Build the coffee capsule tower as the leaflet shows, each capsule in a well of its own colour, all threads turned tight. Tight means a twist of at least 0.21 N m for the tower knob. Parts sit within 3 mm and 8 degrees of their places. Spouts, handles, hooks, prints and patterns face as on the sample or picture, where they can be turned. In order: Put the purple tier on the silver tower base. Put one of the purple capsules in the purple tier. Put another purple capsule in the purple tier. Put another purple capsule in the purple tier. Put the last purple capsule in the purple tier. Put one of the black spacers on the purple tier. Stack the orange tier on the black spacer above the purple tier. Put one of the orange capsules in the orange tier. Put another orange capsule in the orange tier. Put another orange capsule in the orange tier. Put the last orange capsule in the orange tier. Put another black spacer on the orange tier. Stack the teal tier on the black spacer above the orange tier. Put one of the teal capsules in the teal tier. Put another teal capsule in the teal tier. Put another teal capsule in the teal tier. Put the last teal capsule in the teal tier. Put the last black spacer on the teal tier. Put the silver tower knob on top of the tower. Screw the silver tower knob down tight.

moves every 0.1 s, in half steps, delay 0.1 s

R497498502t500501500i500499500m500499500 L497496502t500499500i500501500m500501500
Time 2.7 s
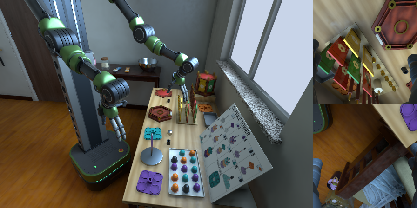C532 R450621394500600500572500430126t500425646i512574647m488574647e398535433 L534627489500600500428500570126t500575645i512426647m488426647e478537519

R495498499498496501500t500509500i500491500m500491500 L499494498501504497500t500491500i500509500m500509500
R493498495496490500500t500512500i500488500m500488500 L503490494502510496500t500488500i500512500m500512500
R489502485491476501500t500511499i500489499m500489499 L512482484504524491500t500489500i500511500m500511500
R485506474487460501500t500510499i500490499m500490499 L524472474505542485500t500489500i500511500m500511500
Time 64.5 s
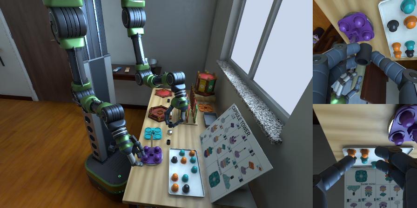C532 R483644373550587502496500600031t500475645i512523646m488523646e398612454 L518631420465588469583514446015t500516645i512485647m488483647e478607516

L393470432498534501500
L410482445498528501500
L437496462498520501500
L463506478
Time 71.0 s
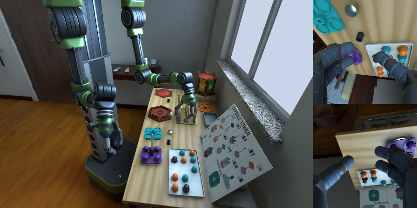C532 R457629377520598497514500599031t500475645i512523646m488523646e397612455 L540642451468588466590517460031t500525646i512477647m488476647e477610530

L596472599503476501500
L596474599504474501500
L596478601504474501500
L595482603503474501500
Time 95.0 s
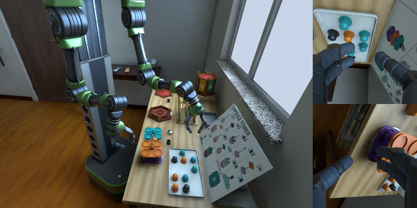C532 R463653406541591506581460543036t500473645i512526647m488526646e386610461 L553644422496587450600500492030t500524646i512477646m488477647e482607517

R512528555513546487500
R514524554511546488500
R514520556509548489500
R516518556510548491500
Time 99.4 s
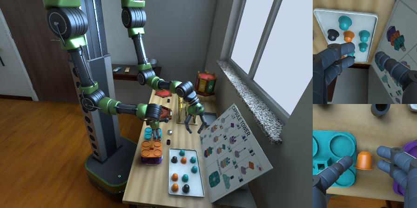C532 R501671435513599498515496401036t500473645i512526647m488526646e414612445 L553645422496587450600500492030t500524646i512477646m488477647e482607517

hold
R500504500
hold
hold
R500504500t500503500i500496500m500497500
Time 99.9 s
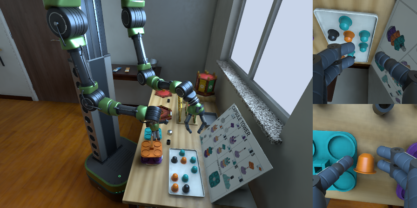C532 R501673436513599499515497401035t500474645i512526647m488526646e414612445 L553645422496587450600500492030t500524646i512477646m488477647e482607517

R500506500t500504500i500495500m500496500
Ri500495500m500496500
R498504501t500504500i500495500m500496500
R498494501i500495500m500496500
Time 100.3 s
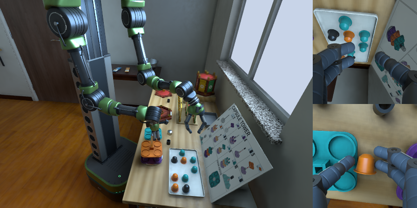C532 R501673436513599499515497401028t500476645i512521647m488522646e414612445 L553645422496587450600500492030t500524646i512477646m488477647e482607517

R497480499t500503500i500495500m500496500
R497462499t500503501i500495500m500496500
R493444498499500496500t500503500i500495500m500496500
R477430489498504488500t500504500i500495500m500496500
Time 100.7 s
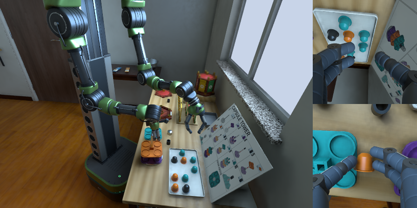C532 R501670435514599499515497401019t500480645i512515647m488518646e414612445 L553645422496587450600500492030t500524646i512477646m488477647e482607517

R458418476499508477500t500505500i500495500m500496500
R436414458498512467500i500495500m500496500
R419416440497512459500t500504500i500495500m500496500
R413430421494512456500t500504500i500495500m500496500
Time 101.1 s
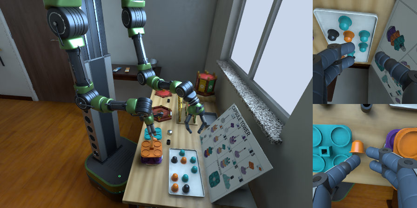C532 R494657431526596497510494401009t500485645i512510647m488513646e405612448 L553645422496587450600500492030t500524646i512477646m488477647e482607517

R418448403493512454500t500504500i500495500m500496500
R435468385493510454500t500504500m500496500
R456486371493506452500t500504500m500496500
R475500367491504453500t500504500m500496500
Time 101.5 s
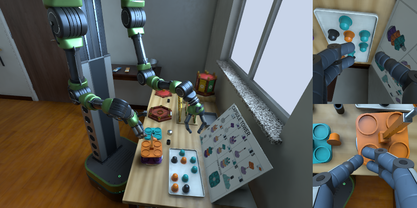C532 R483648414550586493502490401000t500490645i512505647m488509646e392611457 L553644422496587450600500492030t500524646i512477646m488477647e482607517

R489510371490502451500m500498500
R497516383490504451500t500503499i500497499m500498499
R499518399490504451500t500504498i500496498m500497499
R497524415488504451500t500504498i500496498m500497499
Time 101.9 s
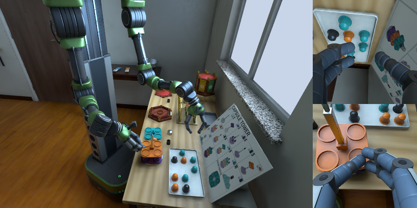C532 R482649394572568489498486401000t500493645i512504647m488506646e397612458 L553645422496587450600500492030t500524646i512477646m488477647e482607517

R494530424486506452500
R491542429486506452500t500501500i500499500m500499500
R490550432486506452500
R496554438484506453500
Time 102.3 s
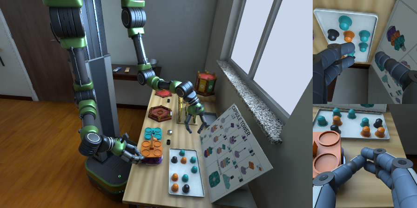C532 R481654381588545483491481402000t500494645i512503646m488504646e401612454 L553645422496587450600500492030t500524646i512477646m488477647e482607517

R503552446484506453500i500498499
R515546463484508457500
R523538480485510461500t500502499
R523532494488508470500
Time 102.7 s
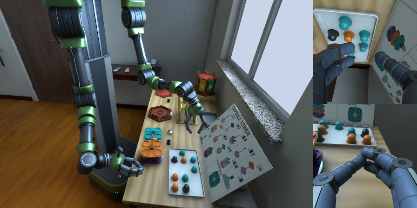C532 R483662372596519477482477404000t500494645i512503646m488504646e404612445 L553645422496587450600500492030t500524646i512477646m488477647e482607517

R517526501491506480500
R509518503
R505508503497502497500
hold
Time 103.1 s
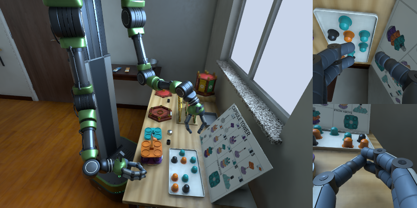C532 R486666371596506473476475406000t500494645i512503646m488505646e406612439 L553645422496587450600500492030t500524646i512477646m488477647e482607517

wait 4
R501498504
hold
hold
hold
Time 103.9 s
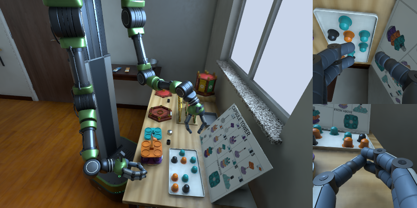C532 R486666372596506473475474407000t500494645i512503646m488505646e406612439 L553645422496587450600500492030t500524646i512477646m488477647e482607517

R494488502501498502500
R488478502502498508500t500496500i500504500m500505500
R480470502508494516500t500487501i500515501m500514501
R473464507511492528500t500481501i500519500m500520501
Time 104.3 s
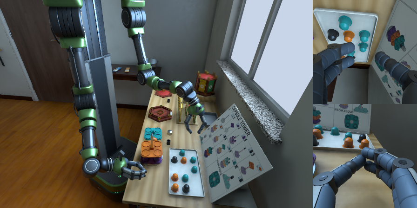C532 R485665372596509474477475406000t500492645i512505646m488507646e405612441 L553645422496587450600500492030t500524646i512477646m488477647e482607517

R473456521514490535500t500484500i500518500
R479450538516492541500m500510500
R492446558515492546500t500496500
R502446571516494547500
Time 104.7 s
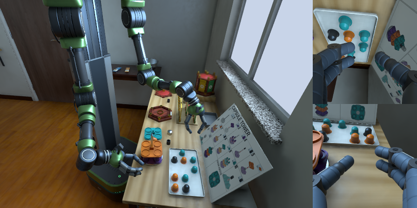C532 R481658375593530480486479403033t500474645i512524646m488524647e403612447 L553645422496587450600500492030t500524646i512477646m488477647e482607517

R509452579514494548500
R510460583513494546500
R510468587511494547500
R505476593509494547500
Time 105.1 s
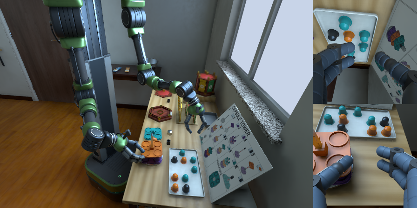C532 R482652388582556487495484401035t500473646i512525647m488526647e399612456 L553645422496587450600500492030t500524646i512477646m488477647e482607517

R500480603507494548500
R495482613505494549500
R501488626504496549500
R515496634503498547500
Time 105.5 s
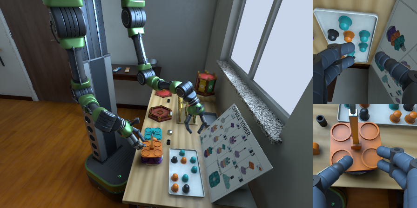C532 R482649405564577492502488401035t500473646i512525647m488526647e394611460 L553645422496587450600500492030t500524646i512477646m488477647e482607517

R541512630502500544500
R562526619501500542500
R577542599503496541500
R581552579504490543500
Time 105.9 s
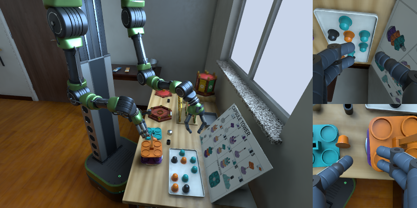C532 R489652426542591492505489401035t500473646i512525647m488526647e391611456 L553644422496587450600500492030t500524646i512477646m488477647e482607517

R571556555506486542500
R556552536506482538500
R536544520506484530500
R520534510504488520500
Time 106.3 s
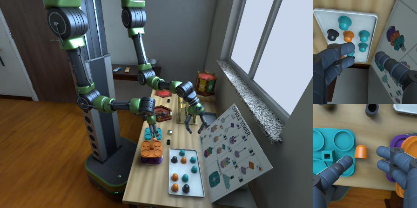C532 R499661435520598497515494401035t500473646i512525647m488526647e407612447 L553645422496587450600500492030t500524646i512477646m488477647e482607517

R508522506
hold
hold
hold
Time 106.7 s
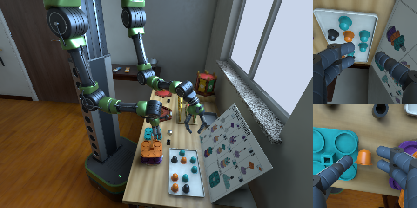C532 R501665436514599499519496402035t500473646i512525647m488526647e414612445 L553645422496587450600500492030t500524646i512477646m488477647e482607517

hold
hold
hold
R497500499
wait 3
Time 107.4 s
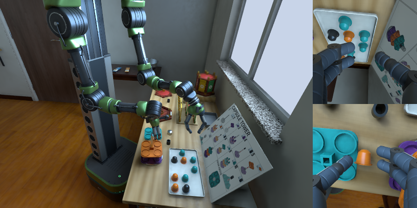C532 R501665435514599499519496402035t500473646i512525647m488526647e414611445 L553645422496587450600500492030t500524646i512477646m488477647e482607517

R499510503
R499520503502498499500
R499534504
R499542503
R499540503500498500500
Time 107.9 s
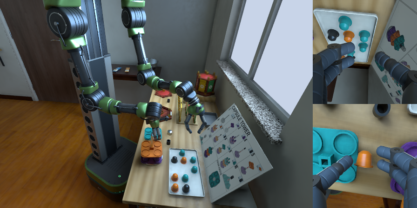C532 R501668436514599500520497402035t500473646i512525647m488526647e414611445 L553645422496587450600500492030t500524646i512477646m488477647e482607517

R499532503
R499518503
hold
R498508501
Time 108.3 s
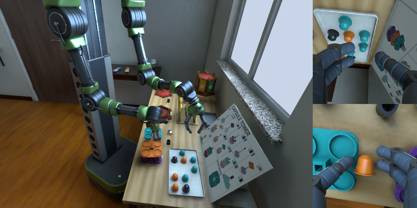C532 R501673436514599500521497402035t500474645i512525647m488526647e415611445 L553644422496587450600500492030t500524646i512477646m488477647e482607517

hold
hold
R497504499i500499500m500499500
R497502499t500508498i500493498m500492498
Rt500519493i500484495m500484495
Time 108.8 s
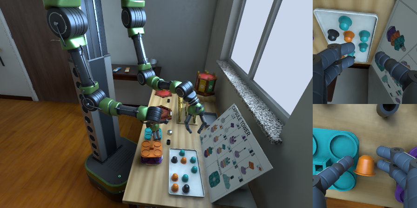C532 R501673436514599501521498402034t500474645i512525646m488525647e415611444 L553645422496587450600500492030t500524646i512477646m488477647e482607517

R499502498t500530487i500477492m500476491
R500500500t500522490m500481493
R498502501500500500500t500487506i500510504m500505502
R498502501t500478510m500515506
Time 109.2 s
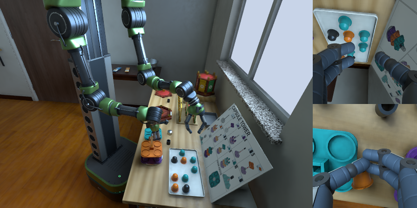C532 R501674436514599500521497402000t500499636i512506640m488506641e415611444 L553645422496587450600500492030t500524646i512477646m488477647e482607517

R498500501t500481508i500514505m500514505
hold
hold
hold
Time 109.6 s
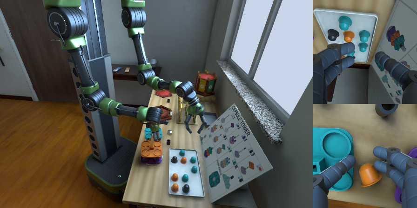C532 R501674436514599500521497402026t500478645i512521646m488521646e415611444 L553645422496587450600500492030t500524646i512477646m488477647e482607517

Rt500505500i500496500m500495500
hold
Rt500505500i500496500m500495500
Rt500505500i500496500m500495500
Rt500505500i500496500m500495500
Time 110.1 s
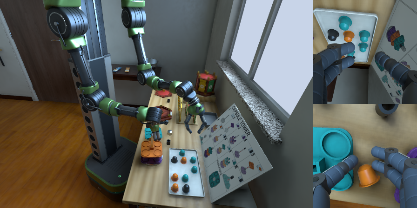C532 R501674436514599500521497402018t500482646i512517646m488517647e415611444 L553645422496587450600500492030t500524646i512477646m488477647e482607517

Rt500505500i500496500m500495500
Rt500505500i500496500m500495500
Rt500505500i500496500m500495500
Rt500505500i500496500m500495500
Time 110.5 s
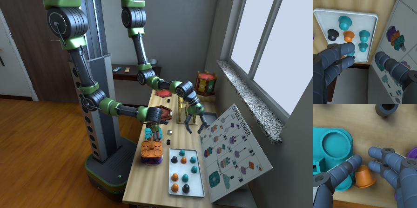C532 R501674436514599500521497402007t500488646i512513646m488511647e415611444 L553645422496587450600500492030t500524646i512477646m488477647e482607517

Rt500505500i500495500m500495500
R498496501t500504500i500495500m500496500
R498490501i500495500m500497500
R498480501t500502499i500499499m500498499
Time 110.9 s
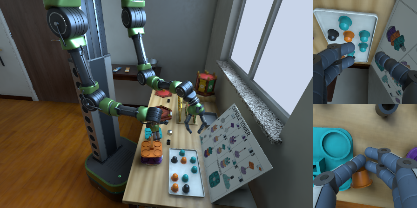C532 R501674436514599500521497402000t500494646i512508647m488506647e415611444 L553645422496587450600500492030t500524646i512477646m488477647e482607517

R498472501t500505498i500497499m500496498
R498470501m500495498
R499472503t500503499i500499500m500497499
R499480503
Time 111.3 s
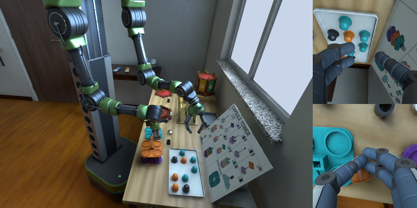C532 R501670436514599500521497402000t500496645i512506646m488504646e414611445 L553645422496587450600500492030t500524646i512477646m488477647e482607517

hold
R500494500
Rt500502499
hold
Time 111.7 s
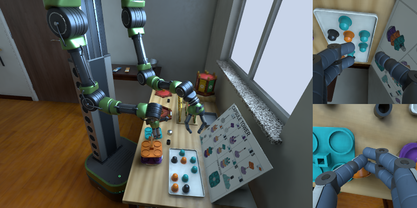C532 R501668436514599500521497402000t500496645i512506646m488504646e414611445 L553645422496587450600500492030t500524646i512477646m488477647e482607517

hold
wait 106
R497492505t500501499i500500499m500499499
R496484508499500498500t500492500i500508500m500508500
R496484508t500480501i500518501m500519501
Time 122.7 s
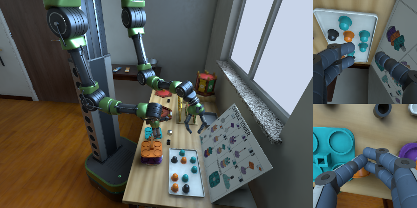C532 R501667436514599500521497402000t500495645i512506646m488505646e415611445 L553645422496587450600500492030t500524646i512477646m488477647e482607517

R496490508t500476501i500522501m500523501
R497496518501498497500t500482500m500518500
R495498531502496493500
R493498542503496491500
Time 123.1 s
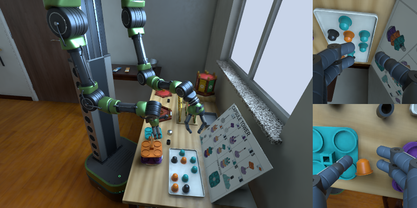C532 R501666438515599501521497402038t500472646i512527647m488527647e413612445 L553645422496587450600500492030t500524646i512477646m488477647e482607517

R490498547503494491500
R490498547503496491500
R490498547503494491500
R490498547503496491500
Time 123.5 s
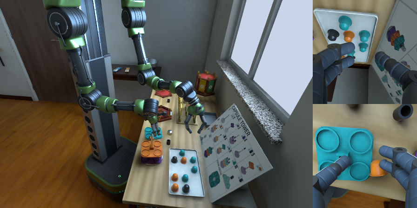C532 R500665445520598503524498403042t500470645i512529647m488529647e409612447 L553645422496587450600500492030t500524646i512477646m488477647e482607517

R490500547503494491500
R492504545503496491500
R492510540504496492500
R493518530502498493500
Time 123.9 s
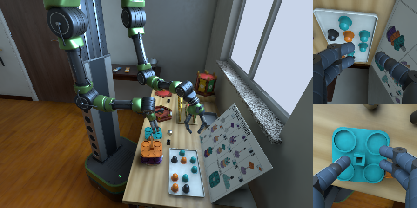C532 R498666453525597505526498404042t500470645i512529647m488529647e404612448 L553645422496587450600500492030t500524646i512477646m488477647e482607517

R495528518
R497532509
R497530505
R497520511
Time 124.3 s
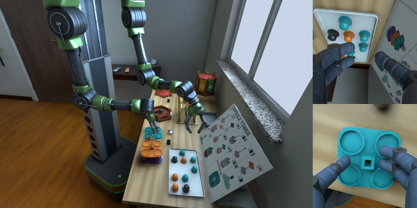C532 R498670456527596505527498404042t500470645i512529647m488529647e402612448 L553645422496587450600500492030t500524646i512477646m488477647e482607517

R498512520
R498504526
R495500531500498500500
R495498531
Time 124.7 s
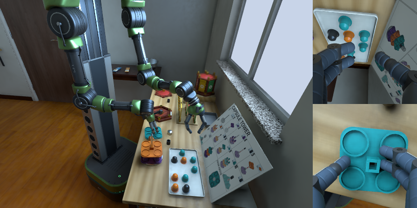C532 R498672459527596505527498404043t500470645i512529647m488529647e402612448 L553645422496587450600500492030t500524646i512477646m488477647e482607517

R495498531
R495498531
R497498528
R496496520
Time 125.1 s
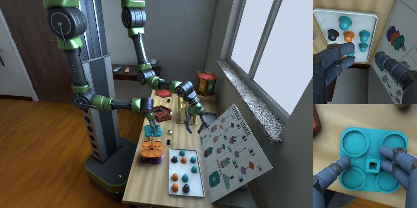C532 R497672464527596506528498404043t500470645i512529647m488529647e401612448 L553645422496587450600500492030t500524646i512477646m488477647e482607517

R499494511
hold
hold
hold
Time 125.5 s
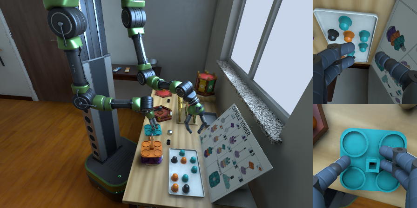C532 R497672465527596506528498404043t500470645i512529647m488529647e401612448 L553645422496587450600500492030t500524646i512477646m488477647e482607517

R498498501
R498490501e500492500 L498488501e501490497
R498474501e500476500 L498474501e501474497
R498456501e502458499 L498454501e501458497
R498440501e500448500 L498438501e503448497
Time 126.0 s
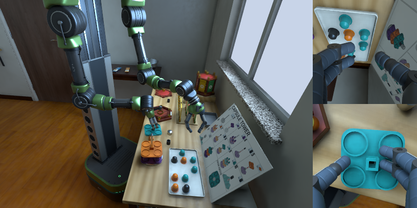C532 R497669465527596506528498404043t500470645i512529647m488529647e401611448 L553642422496587450600500492030t500524646i512477646m488477647e482606517

R498434501e502446499 L499434503e503444497
R498436501e502446499 L498434501e503444497
R498442501e502446499 L498442501e501444497
R499446503e502446499 L498444501e501444497
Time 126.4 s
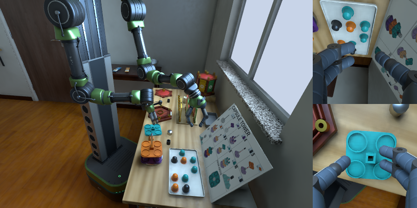C532 R497659465527596506528498404043t500470645i512529647m488529647e400602448 L553632422496587450600500492030t500524646i512477646m488477647e482597517

R499452503e502446499 L498452501e502444499
R499466503e502454499 L499466503e500454500
hold
R498494501 L499494503
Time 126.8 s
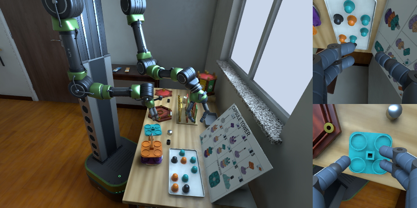C532 R497652465527596506528498404043t500470645i512529647m488529647e400594448 L553625422496587450600500492030t500524646i512477646m488477647e482588517

hold
hold
R499504490498498501500
R501512477497494503500
R503526453494488506500 L498498501
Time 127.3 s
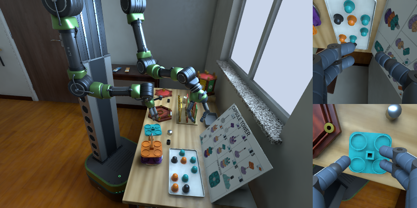C532 R497652465527596506528498404043t500470645i512529647m488529647e401592448 L553625422496587450600500492030t500524646i512477646m488477647e482587517

R505538431492482507500
R507554411488478508500
R506562403486476509500
R498548404489474512500
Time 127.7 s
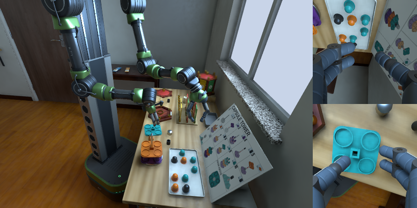C532 R498658455523597504536495407043t500470645i512529647m488529647e406592448 L553625422496587450600500492030t500524646i512477646m488477647e482587517

R486526414494472515500
R483512434498476513500
R484508457499484511500
R489506478
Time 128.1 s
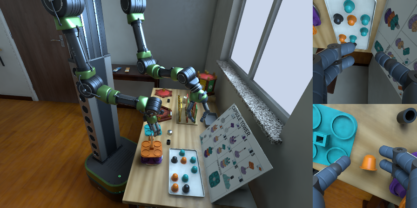C532 R497664441516599503550494414043t500470645i512529647m488529647e414592445 L553625422496587450600500492030t500524646i512477646m488477647e482587517

hold
hold
hold
R499510503500502500500t500503500i500497500m500497500
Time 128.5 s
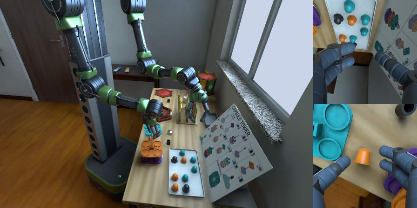C532 R495665438513599503553496415043t500470645i512529647m488529647e416591444 L553625422496587450600500492030t500524646i512477646m488477647e482587517

R499522504500504500500t500507499i500495499m500495499
R499534504500506500500t500503500i500497500m500497500
R499540504t500507498i500494499m500494499
R499538503t500499500i500501500m500500501
